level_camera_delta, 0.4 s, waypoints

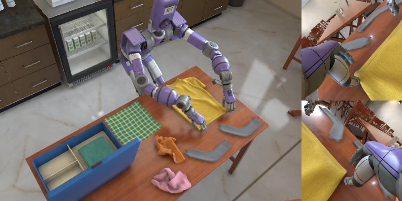R 355 1449 1002, 12 99 -7, 85 -14 -51, 40, tips 15 19 124, 21 74 125, 4 75 125, -13 75 121. L 563 1448 1159, 4 99 -14, -26 15 95, 41, tips 15 -19 124, 21 -75 125, 4 -75 125, -13 -75 121. Base. Camera 1486, 3 77 64, 100 -3 0

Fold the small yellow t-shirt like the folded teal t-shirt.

R475441503502500504499t500500500i500501500m500500500r500500500 L505441524505500501499t500500500i500500500m500500500r500500500 B500500500
